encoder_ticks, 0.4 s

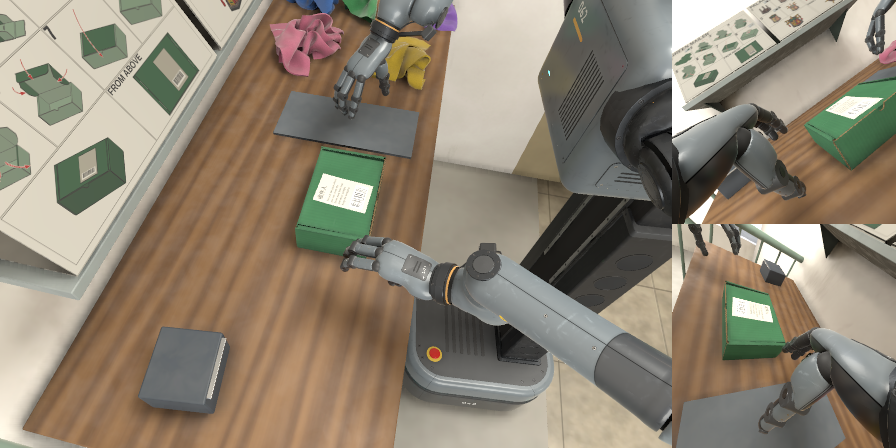R joints 91 98 -127 137 63 -15 21, 431 -220 143, -7 6 -100, 70 71 0, 96, tips 17 -10 123, 29 104 124, 6 104 125, -18 105 121. L joints -35 78 -7 143 162 23 -96, 387 199 126, 45 -24 -86, -83 25 -50, 76, tips 17 0 124, 28 -93 125, 6 -93 124, -17 -93 121. Torso joints 697. Base. Camera 424 581 808, 5 -56 -83, -99 -11 2
3085,3165,603,3604,2768,1883,2285,96,17,-10,123,29,104,124,6,104,125,-18,105,121,1655,2940,1970,3677,3889,2308,957,76,17,0,124,28,-93,125,6,-93,124,-17,-93,121,697,0,0,2048

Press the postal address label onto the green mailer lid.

3086,3163,604,3603,2768,1881,2286,96,17,-10,123,29,104,125,6,104,125,-18,105,121,1649,2939,1973,3679,3885,2306,958,76,17,0,124,27,-93,125,6,-93,124,-17,-93,121,697,0,0,2048
